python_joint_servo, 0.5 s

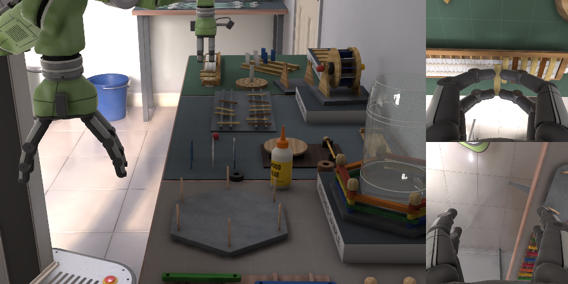R joints 30 -11 79 41 126 140 69, 461 -416 130, 0 0 -100, 89 45 0, 126, tips 18 -74 147, 18 74 147, -18 74 147, -18 -74 147. L joints 60 -14 76 33 40 -118 89, 295 573 41, 0 -1 -100, 34 -94 1, 5, tips 18 11 130, 18 -10 131, -18 -10 131, -18 11 131. Torso joints 722. Base. Camera 951 -1079 503, -33 86 -39, 93 35 -1
right.servo_j([0.522, -0.190, 1.385, 0.711, 2.198, 2.445, 1.205])
right.gripper.move(0.126)
right.move_thumb(0.018, -0.074, 0.147)
right.move_index(0.018, 0.074, 0.147)
right.move_middle(-0.018, 0.074, 0.147)
right.move_ring(-0.018, -0.074, 0.147)
left.servo_j([1.054, -0.238, 1.327, 0.579, 0.701, -2.062, 1.562])
left.gripper.move(0.005)
left.move_thumb(0.018, 0.011, 0.130)
left.move_index(0.018, -0.010, 0.131)
left.move_middle(-0.018, -0.010, 0.131)
left.move_ring(-0.018, 0.011, 0.131)
torso.move(0.722)
base.move(0.000, 0.000, 0.000)

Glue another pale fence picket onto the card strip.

right.servo_j([0.522, -0.191, 1.385, 0.711, 2.197, 2.445, 1.206])
left.servo_j([1.053, -0.233, 1.305, 0.585, 0.679, -2.037, 1.549])
left.gripper.move(0.000)
left.move_thumb(0.018, 0.008, 0.128)
left.move_index(0.018, -0.006, 0.128)
left.move_middle(-0.018, -0.005, 0.127)
left.move_ring(-0.018, 0.005, 0.128)
